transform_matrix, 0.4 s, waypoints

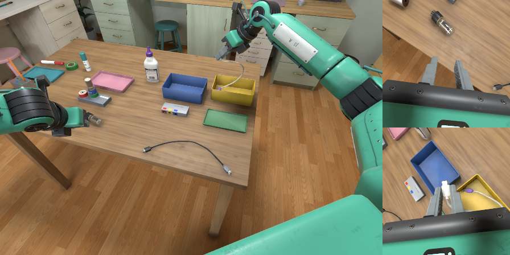R 770 -362 201, 45 40 -80, 46 -87 -17, 15. L 643 168 127, 56 -11 -82, -19 -98 1, 32. Camera 131 -27 577, 64 -22 -74, -32 -95 0
right matrix: 0.763 0.460 0.454 0.770 0.287 -0.871 0.400 -0.362 0.579 -0.174 -0.796 0.201; gripper: 0.015
left matrix: 0.805 -0.187 0.563 0.643 -0.150 -0.982 -0.112 0.168 0.574 0.005 -0.819 0.127; gripper: 0.032

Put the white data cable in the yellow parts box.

right matrix: 0.839 0.143 0.525 0.709 -0.024 -0.954 0.299 -0.358 0.543 -0.263 -0.797 0.148; gripper: 0.000
left matrix: 0.805 -0.187 0.563 0.643 -0.150 -0.982 -0.112 0.169 0.574 0.006 -0.819 0.127
